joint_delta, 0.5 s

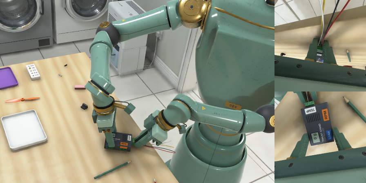R joints 48 62 -47 96 115 -104 129, 452 -358 838, -7 23 -97, 95 32 1, 59. L joints 52 -20 -70 64 55 -75 21, 414 -272 816, 17 -53 -83, 95 31 0, 15. Torso joints 298. Camera 1184 -91 1658, -76 -21 -62, -35 93 12

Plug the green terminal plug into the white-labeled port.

R498495498499506503501487 L493518500532499495508511
